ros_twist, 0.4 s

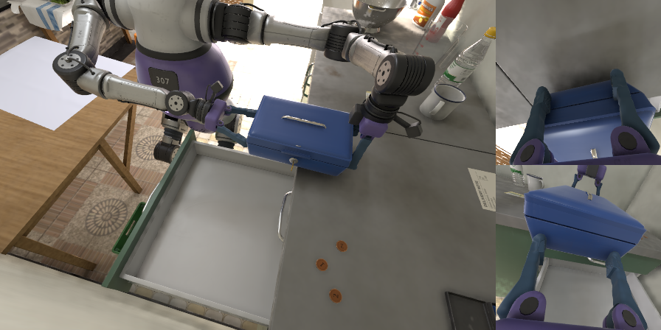R 368 388 334, 3 99 -14, 100 -3 0, 100. L 378 660 350, 0 -2 -100, 100 -3 0, 100. Camera 802 478 790, -55 -12 -82, -26 97 3

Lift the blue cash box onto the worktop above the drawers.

right_twist: {linear: {x: -0.007, y: 0.030, z: -0.046}, angular: {x: 0.00, y: 0.00, z: 0.00}}
right_gripper: {position: 0.100}
left_twist: {linear: {x: -0.005, y: 0.029, z: -0.053}, angular: {x: 0.00, y: 0.00, z: 0.00}}
left_gripper: {position: 0.100}
